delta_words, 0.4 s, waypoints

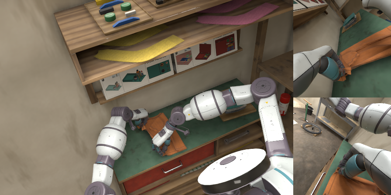R -93 1309 999, -7 100 1, -92 -6 -39, 0, tips 21 47 154, 31 64 155, 4 61 154. L -204 1270 1190, -8 98 20, -74 8 -66, 0, tips 22 -54 151, 27 -72 155, 6 -64 152. Base. Camera 2185, -9 66 75, 99 14 0

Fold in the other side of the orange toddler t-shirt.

R right 4 up 6 away 1 tipleft 2t505538483i498475488m502489494 L right 25 up 13 away 11 tipaway 4 cw 11 tipleft 10t503474488i502524490m501506497 B500500500
